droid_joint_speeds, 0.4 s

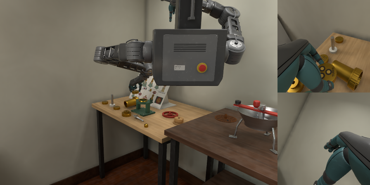R joints 125 16 -75 93 57 -102 80, 517 14 694, 52 1 -85, 84 -19 51, 96, tips 15 -12 123, 21 106 124, 4 106 125, -13 107 122. L joints 82 48 -105 114 -134 101 -10, 515 269 155, 41 -2 -91, 3 -100 3, 30, tips 16 -16 124, 13 -78 125, 6 -45 63, -10 -44 55. Torso joints 407. Base. Camera -1128 220 564, 97 1 -25, 1 -100 0

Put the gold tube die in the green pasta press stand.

[0.00, 0.00, 0.00, -0.01, 0.00, 0.00, 0.00, 0.00, 0.000, 0.000, 0.000, 0.000, 0.000, 0.000, 0.000, 0.000, 0.000, 0.000, 0.000, 0.000, 0.14, -0.16, -0.28, 0.43, 0.09, 0.10, 0.44, 0.84, -0.005, 0.031, 0.013, -0.006, -0.031, 0.013, 0.000, 0.000, 0.000, 0.000, 0.000, 0.000, -0.002, 0.000, 0.000, 0.000]
